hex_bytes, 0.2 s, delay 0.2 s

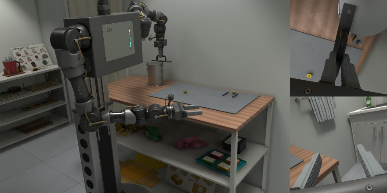R 224 506 1264, 100 0 2, 2 0 -100, 64. L 97 390 2136, 0 100 0, 61 0 79, 10. Base. Camera 1438, -2 32 95, 100 7 0

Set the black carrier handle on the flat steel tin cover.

8008008008008008006BB97D8AC8178018097EAFFF800800800
